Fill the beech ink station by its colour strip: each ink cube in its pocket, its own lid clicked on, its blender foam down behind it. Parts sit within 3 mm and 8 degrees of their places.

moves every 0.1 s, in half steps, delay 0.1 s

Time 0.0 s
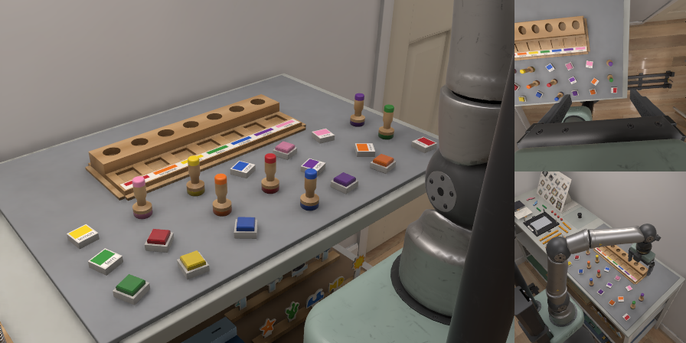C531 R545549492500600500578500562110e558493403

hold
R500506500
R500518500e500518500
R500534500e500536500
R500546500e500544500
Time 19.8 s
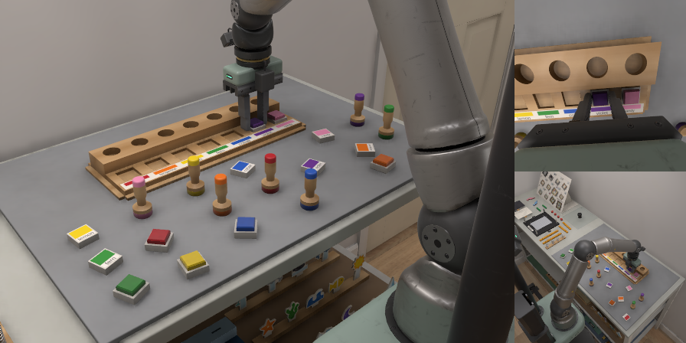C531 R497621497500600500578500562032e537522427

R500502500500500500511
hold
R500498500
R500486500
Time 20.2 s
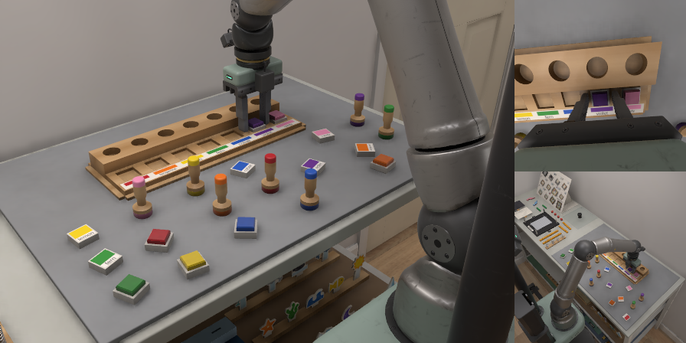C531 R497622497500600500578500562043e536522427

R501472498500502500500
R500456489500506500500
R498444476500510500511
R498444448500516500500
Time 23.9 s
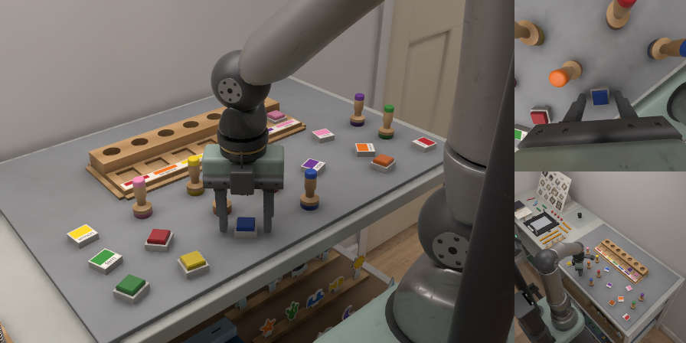C531 R493624414500600500600500494042e559509387

hold
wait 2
R500486500500494500500
R499468502500488500500
R500448506500484500500
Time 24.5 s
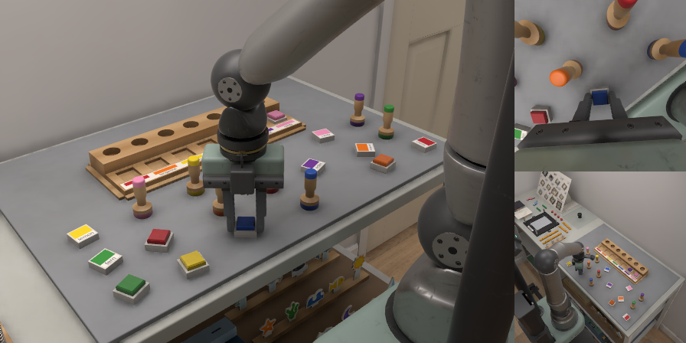C531 R493622414500600500600500496032e560509387

R498434516500480500500
R496426539500480500500
R493430566500480500500
R491454588498480499500
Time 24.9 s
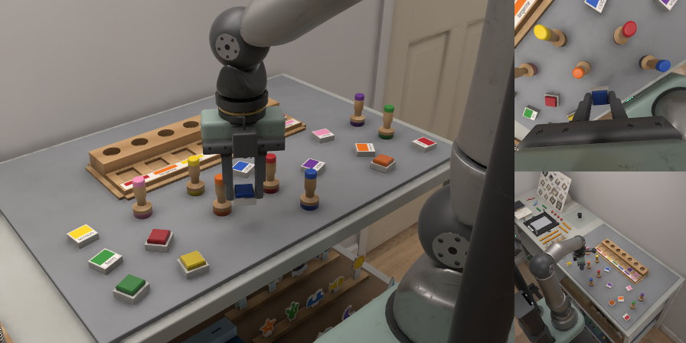C531 R492609419500600500600500510032e565510383

R492478604500480500500
R489494609501480498500
R489500609503480499500
R489502609502480501500
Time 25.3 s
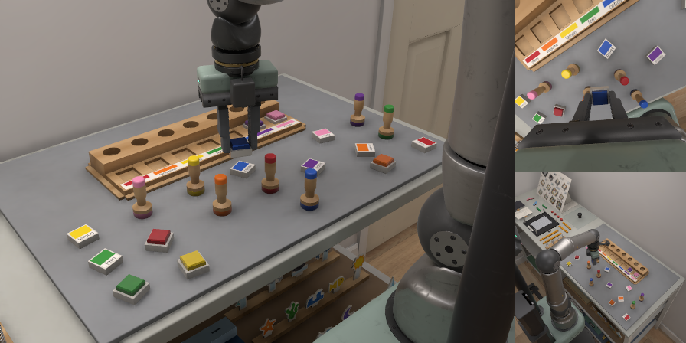C531 R491602440500600499597500525032e558510391

R490502607502480501500
R489506609500480500500
R489512609500480500500
R490522607502480501500
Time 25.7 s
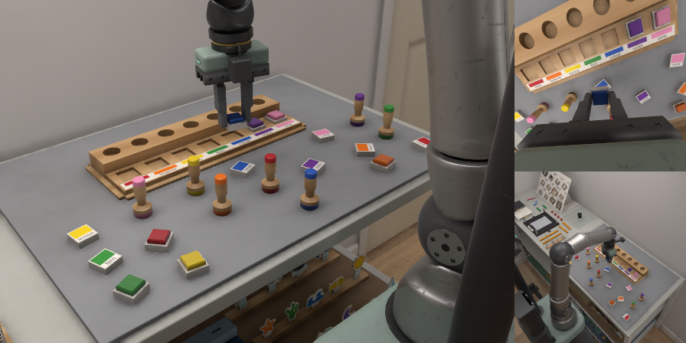C531 R488602464501600499592500540032e547512404

R491532599502480501500
R494544574502480501500
R495552547502480501500
R496546522502484501500
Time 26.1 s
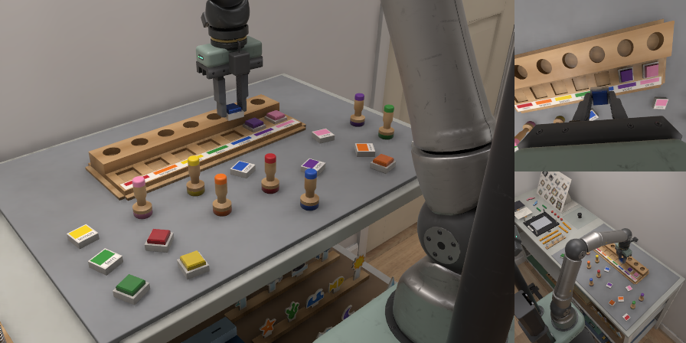C531 R487609485501600499584500554032e538518418

R499536508500488500500
R500522500500492500500
R498514499
hold
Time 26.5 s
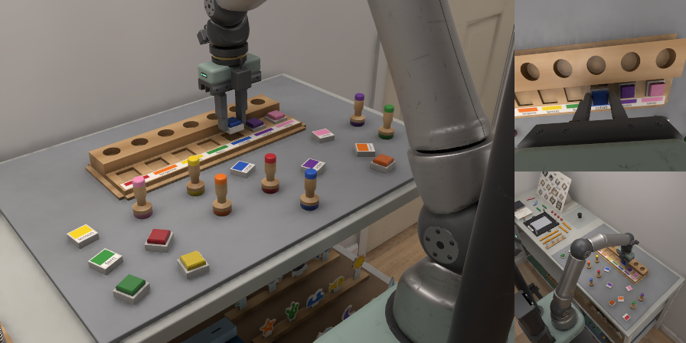C531 R486617488501600500579500562032e535520423

hold
hold
R501506498
R501512496
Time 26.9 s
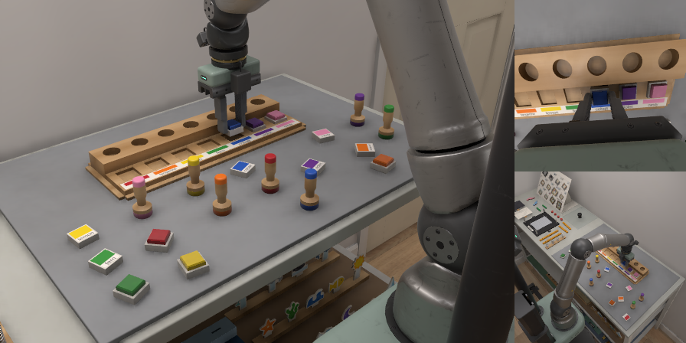C531 R486618488501600500578500562032e535521423

R501514498
R500512500
R500508500
R500506500
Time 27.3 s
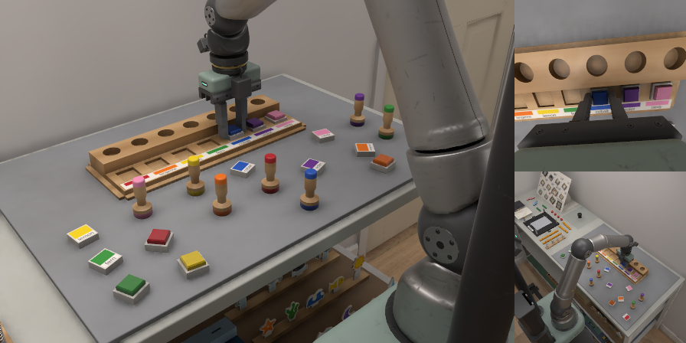C531 R486621488501600500578500562032e534521423

hold
hold
R500502500500500500511
hold
hold
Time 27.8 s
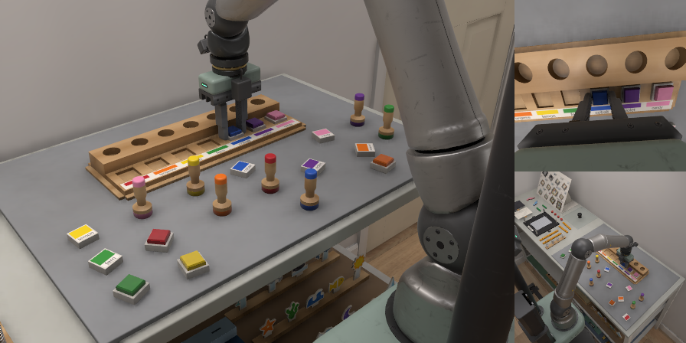C531 R486622488500600500578500562037e534521424

hold
R500498500
R500486500
R498470499
R497454490500498500500
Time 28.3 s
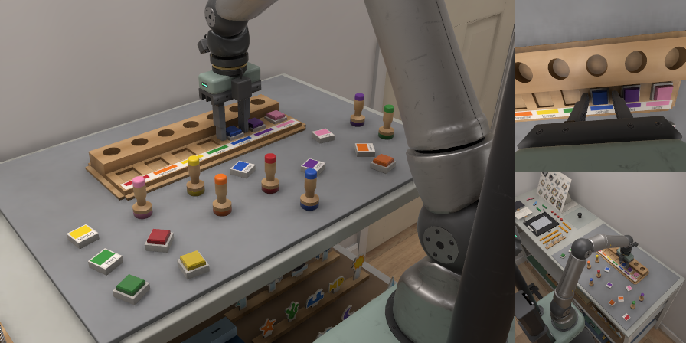C531 R486621488500600500578500562043e535521423

R493444478500494500511
R486446450500492500500
R478460421500490500500
R475478406500490500500
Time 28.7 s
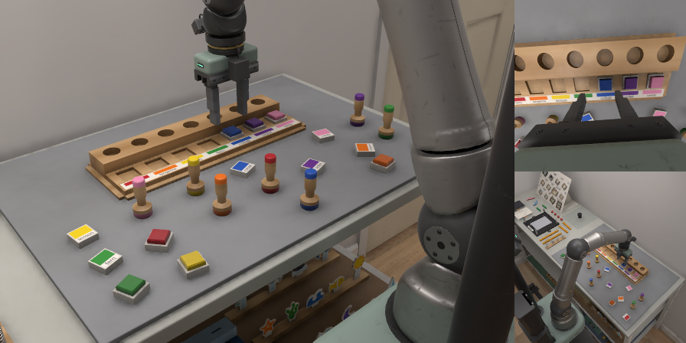C531 R484610482500600500576500565054e538517417

R472490402500490500500
R472498402498492499500
R472500402498492499500
R472500402500490500500
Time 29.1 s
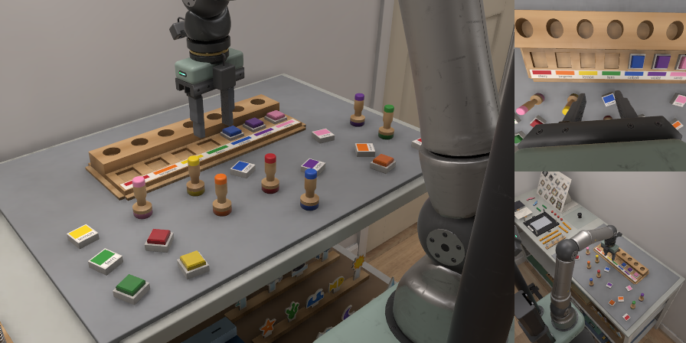C531 R478606461500600500571500570054e542514406

R473500400500490500500
R473500400498490499500
R470500402498490499500
R470500402499490502500
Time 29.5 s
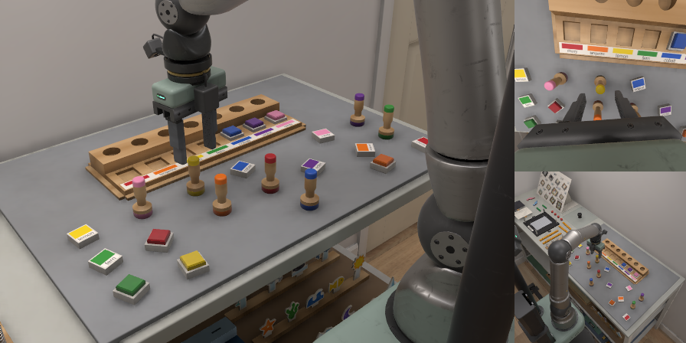C531 R472607439500600500566499575054e545512399

R472500402499490502500
R473500400498492499500
R472500402498492499500
R472502402500490500500
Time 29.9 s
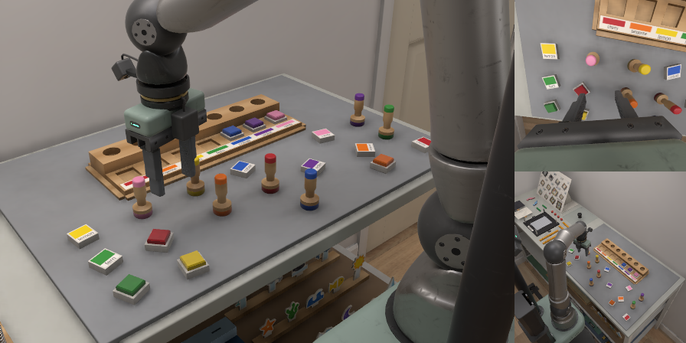C531 R466607417500600500560500580054e546511395

R472506402500490500500
R472512402500490500500
R473518407499490502500
R477526423497490501500
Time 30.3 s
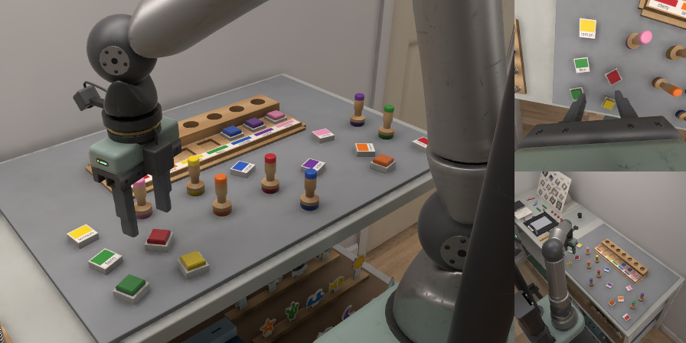C531 R460608395501600501554499584054e542512393

R485532443498490499500
R491534471500492500500
R499530491500494500500
R500522500
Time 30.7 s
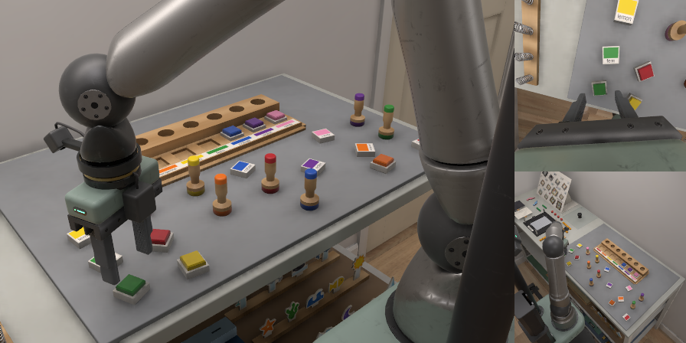C531 R456614383500600501548499588054e535513392

R500514500
hold
hold
hold
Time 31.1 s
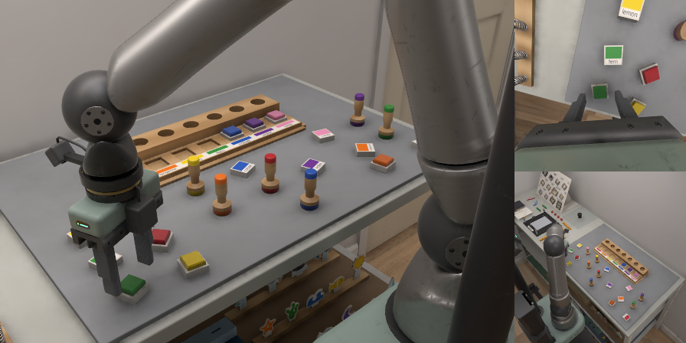C531 R456618383500600500547500588054e534514393

R500512500
R498524499
R498526499
R500520500
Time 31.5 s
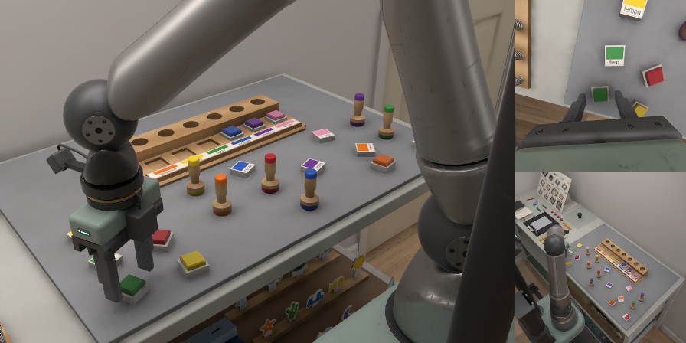C531 R456621382500600500547500588054e532514393

R502512501
R500506500
hold
hold
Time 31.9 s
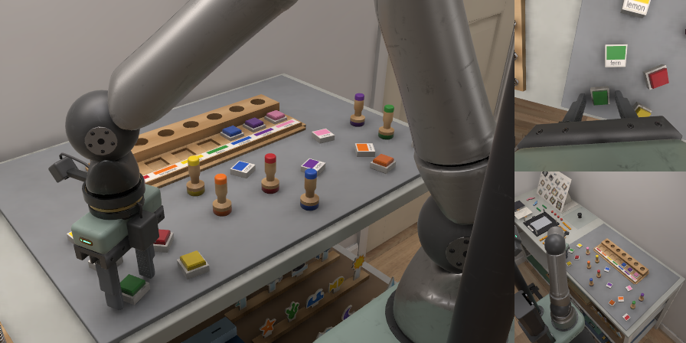C531 R456624382500600500547500588054e531515393

R500500500499500502468
hold
R500500500500500500500
hold
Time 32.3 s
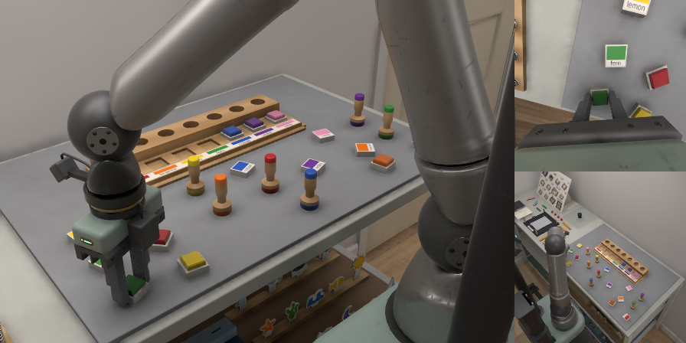C531 R456624382500600500547500588032e531515393

hold
hold
R499486502500502500500
R500470504500506500500
R503452514500508500500
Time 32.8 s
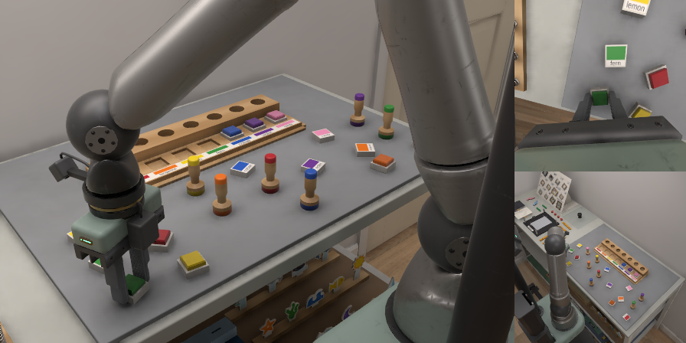C531 R456622383500600500547500588032e531515393

R507442528500508500500
R510442553500510500500
R514448578501510498500
R519464592501510498500
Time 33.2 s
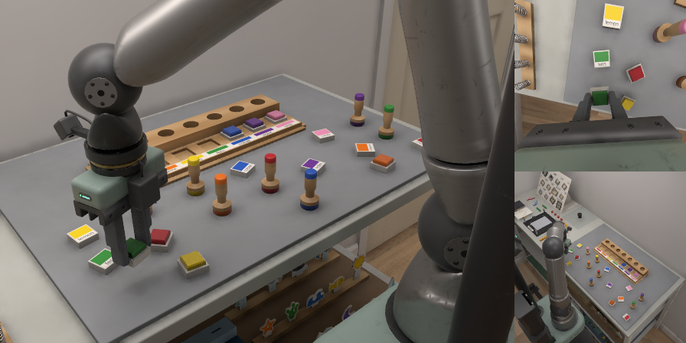C531 R457611389499600500553500585032e539512393

R520476597500508500500
R520488601500508500500
R519494603500510500500
R519498603500510500500
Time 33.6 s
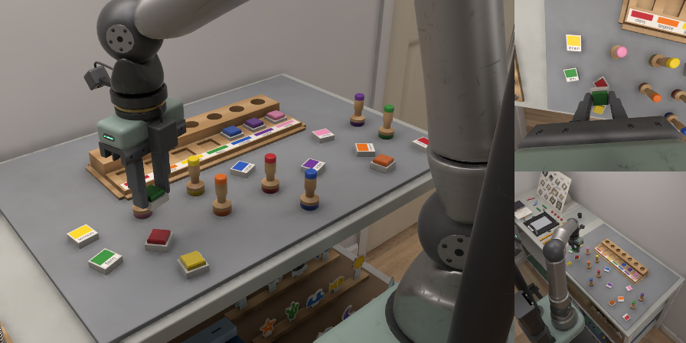C531 R462605410500600500559500581032e544512394

R520500601501510498500
R519500603503510499500
R519500603502510501500
R520502601500510500500
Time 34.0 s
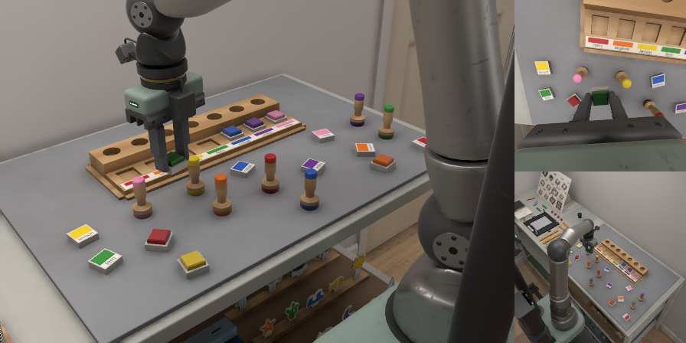C531 R466604433500600500565500576032e543512399

R520502601500508500500
R519504603500508500500
R520508601502510501500
R520516601502510501500
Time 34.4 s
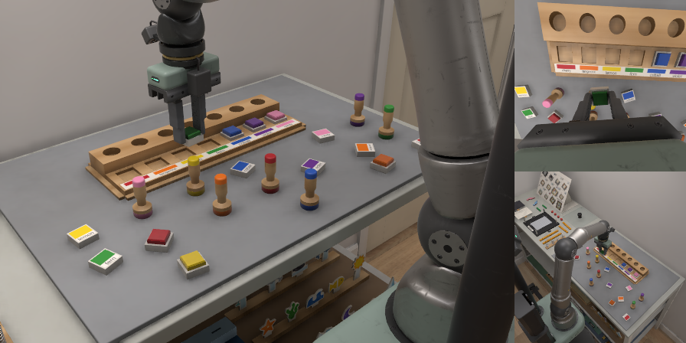C531 R470605456500600499570501571032e539514407

R518524594502510501500
R515536576500510500500
R511544551501510498500
R505540525503508499500
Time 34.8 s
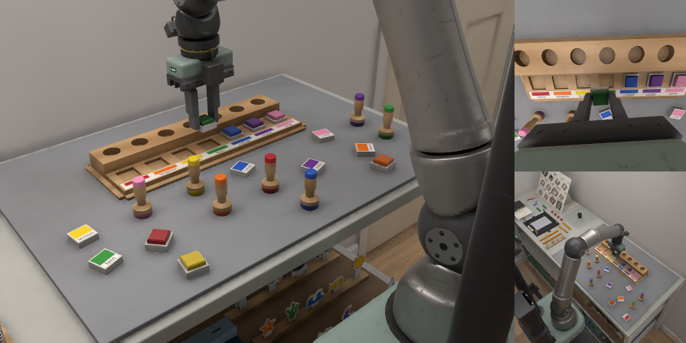C531 R474610476500600499575501566032e535518417

R502532507502506501500
R500522500
R498514499
hold
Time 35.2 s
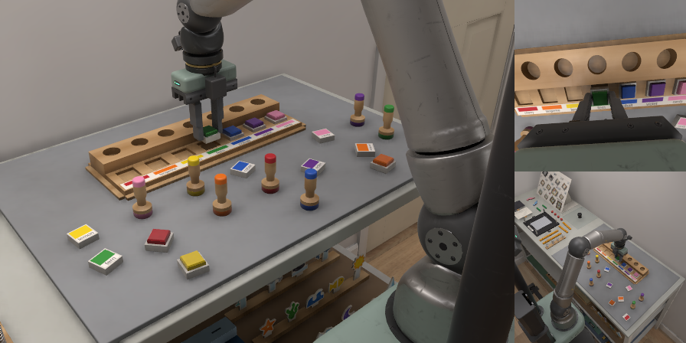C531 R475618479500600500578500562032e532520420

hold
hold
R502506501
R503512499
R501512498
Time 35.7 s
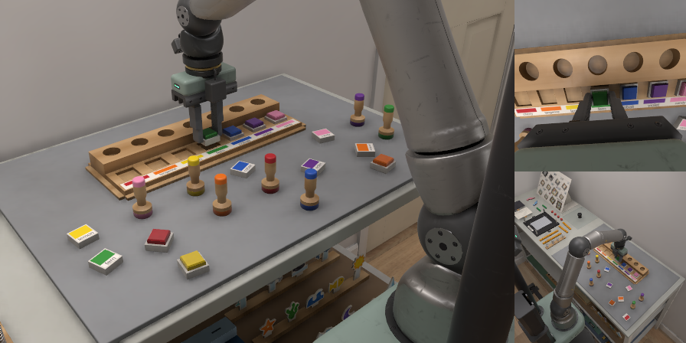C531 R475619479500600500578500562032e532521421

R500510500
R500508500
R500506500
hold
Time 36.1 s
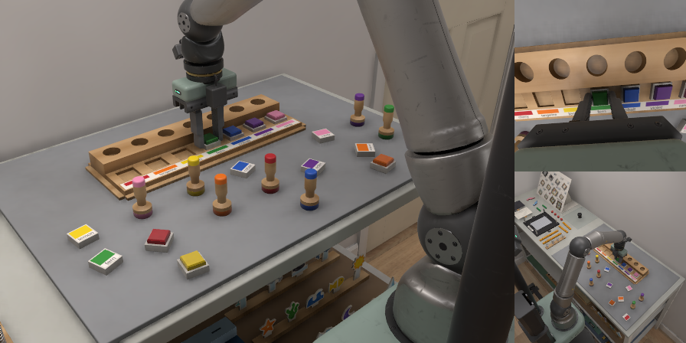C531 R475621479500600500578500562032e531521421

R500502500
hold
hold
R500500500500500500511
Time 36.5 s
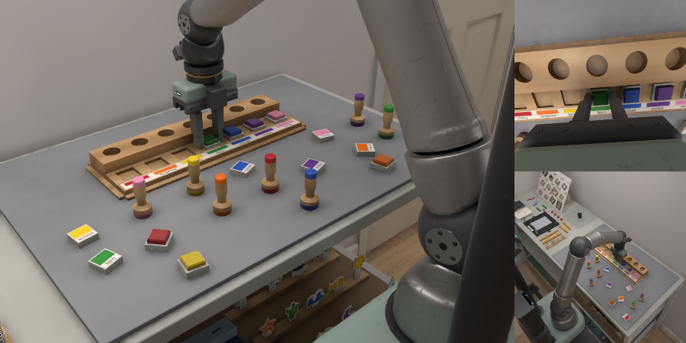C531 R475622479500600500578500562032e531521421

hold
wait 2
R500498500
R500486500
R501472498
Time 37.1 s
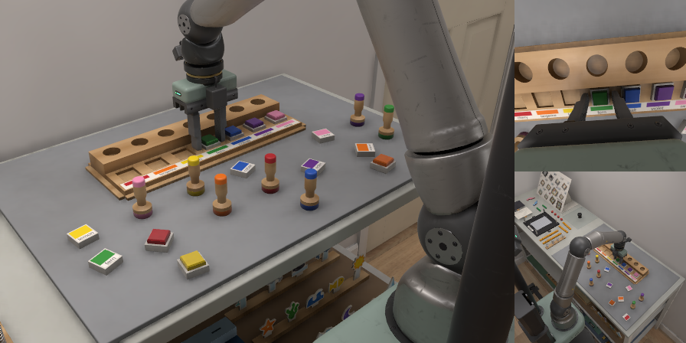C531 R475622479500600500578500562043e531521421

R499454491500502500500
R500444477500504500511
R500448447
R500460419498504499500
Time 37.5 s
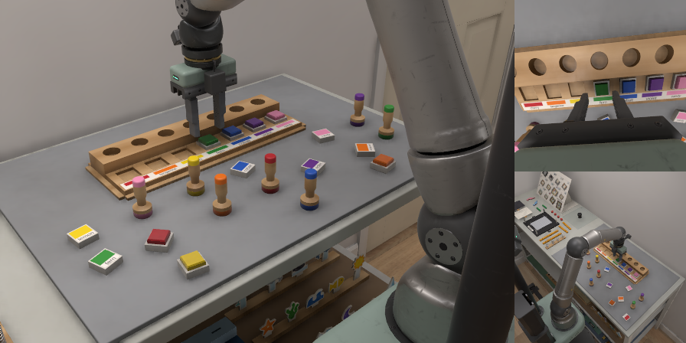C531 R475612476500600500579500561054e534519417

R499476404498504499500
R501490400500504500500
R499498399500504500500
R500500397498506499500
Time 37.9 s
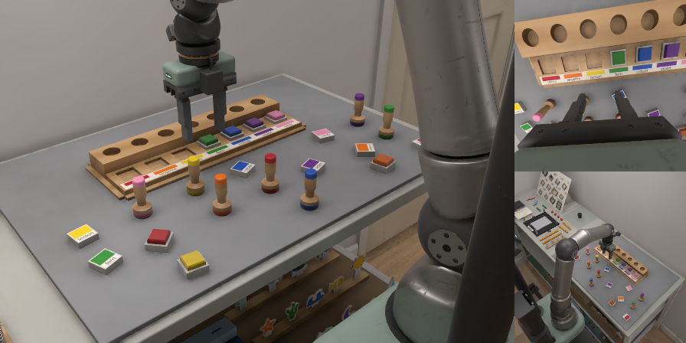C531 R475606457500600500581500559054e542513405

R501500398
R501500400500504500500
R500500397500504500500
R500500397498504499500
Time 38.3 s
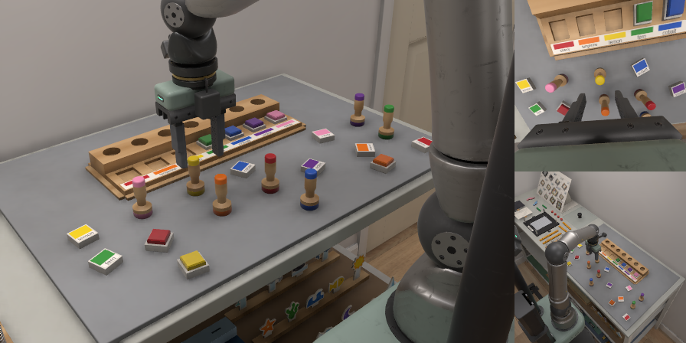C531 R475606434500600500583500556054e548511396

R501500400498506499500
R500502397
R500506397500504500500
R499514404500504500500
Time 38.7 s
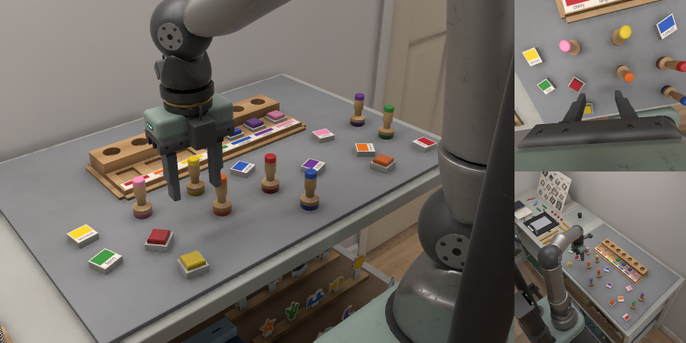C531 R475607412500600500585500553054e554510390

R500528425498504499500
R502538449498504499500
R501540475498504499500
R499532491499504502500
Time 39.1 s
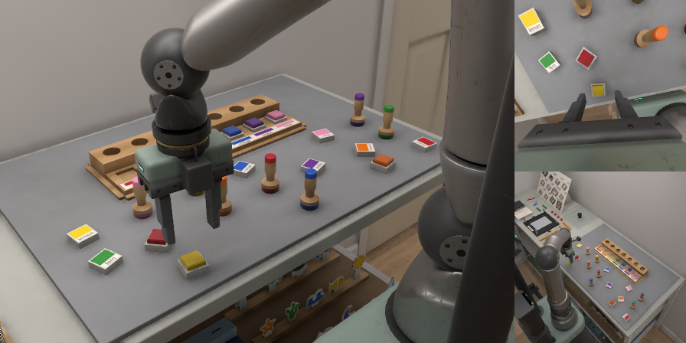C531 R475612395500600500587499550054e554510388

R500522500
R500512500
R499506502
hold
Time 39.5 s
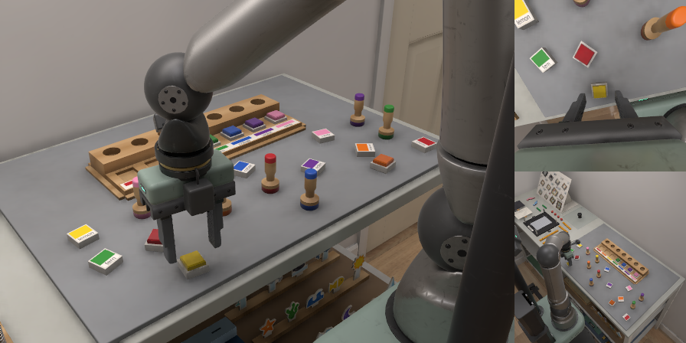C531 R475618394500600500587500549054e551510389

hold
hold
R497512501
R497524501
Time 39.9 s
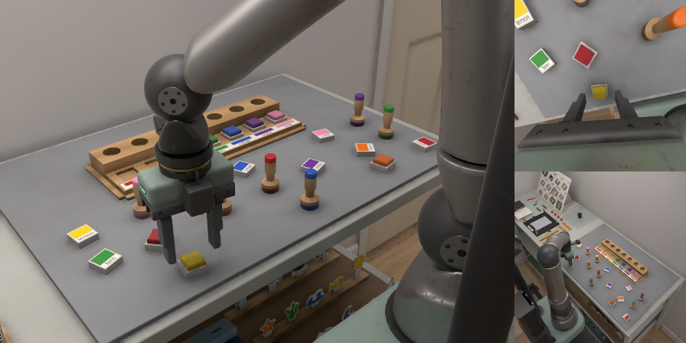C531 R475618394500600500587500549054e551510389

R497526501
R500518500
R500512500
R500506500
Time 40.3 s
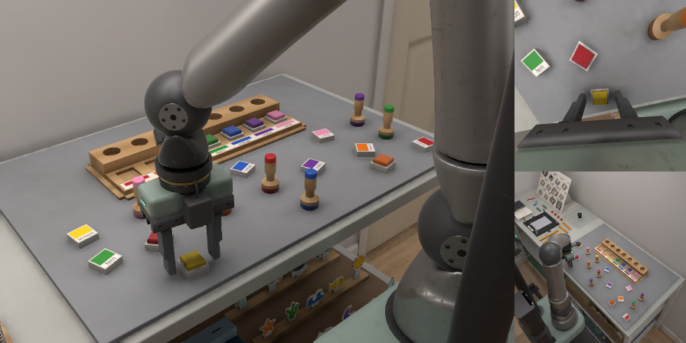C531 R475623394500600500587500549054e548511390

hold
hold
R500500500500500500468
hold
